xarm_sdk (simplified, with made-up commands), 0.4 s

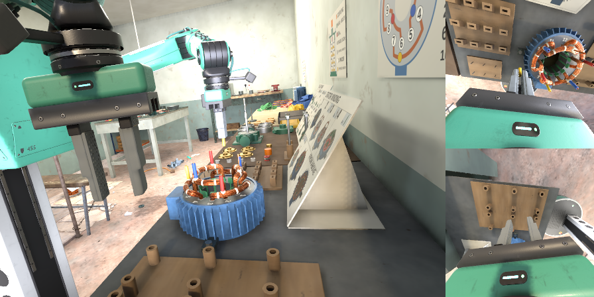R 568 -342 1033, 1 0 -100, -96 -26 -1, 32. L 576 117 995, -2 -1 -100, -1 -100 1, 7. Base. Camera 749 -571 1122, -25 94 -23, 97 22 -13
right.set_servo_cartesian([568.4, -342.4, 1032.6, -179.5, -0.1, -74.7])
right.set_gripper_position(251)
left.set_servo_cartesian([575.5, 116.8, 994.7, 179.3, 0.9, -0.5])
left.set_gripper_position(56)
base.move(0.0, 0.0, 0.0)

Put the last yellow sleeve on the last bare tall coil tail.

right.set_servo_cartesian([568.5, -342.3, 1032.7, -179.5, -0.1, -74.7])
left.set_servo_cartesian([620.5, 28.3, 1034.9, 178.9, 1.5, -0.5])
left.set_gripper_position(2)
